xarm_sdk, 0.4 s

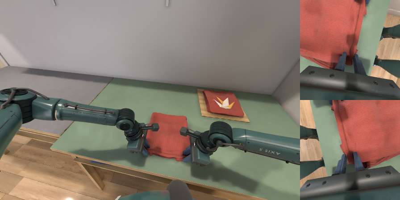R 390 -84 18, 6 33 -94, 100 0 6, 23. L 388 88 18, 6 -33 -94, -100 0 -6, 23. Base. Head 11 39. Camera 113 17 533, 76 15 -63, 20 -98 0
right.set_servo_cartesian([390.4, -83.8, 17.8, 176.1, -19.0, 91.2])
right.set_gripper_position(174)
left.set_servo_cartesian([387.7, 88.2, 18.0, -176.4, -19.1, -91.1])
left.set_gripper_position(177)
base.move(0.0, 0.0, 0.0)
head.move(11.4, 39.1)

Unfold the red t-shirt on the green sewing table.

right.set_servo_cartesian([395.0, -84.0, 16.9, 176.1, -19.0, 91.2])
right.set_gripper_position(97)
left.set_servo_cartesian([392.8, 87.7, 17.0, -176.9, -19.2, -91.0])
left.set_gripper_position(92)
base.move(0.2, -0.1, 0.0)
